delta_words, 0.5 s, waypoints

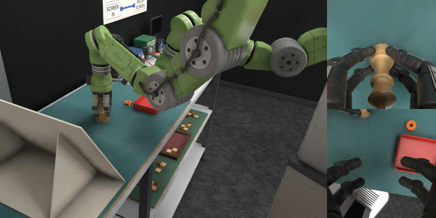R -9 424 849, -36 93 8, 20 0 98, 58, tips 18 -37 138, 18 37 138, -18 37 138, -18 -37 138. L -177 505 834, 0 100 1, 5 1 -100, 14, tips 20 13 144, 18 -17 145, -18 -19 146, -18 20 146. Base. Camera 1352, 4 50 87, 100 -7 0

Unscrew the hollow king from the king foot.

R down 1t500499500i500500500m500500500r500500500 L down 3 near 2 ccw 64 close 14t498493497i500517493m500519492r500480492 B500500500
